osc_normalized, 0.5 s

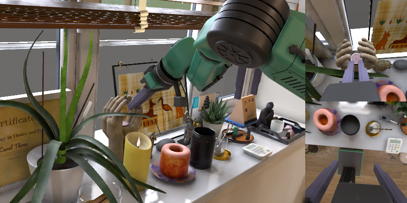R 428 -61 265, 0 0 -100, 0 -100 0, 80. L 617 193 212, 68 1 -74, 1 -100 1, 8. Camera 4 776 497, 65 -69 -30, -70 -70 10

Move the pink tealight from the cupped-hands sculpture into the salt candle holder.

[-0.002, 0.000, 0.001, 0.000, 0.000, 0.000, -1.00, 0.205, 0.006, -0.248, 0.000, 0.000, 0.000, 0.77]
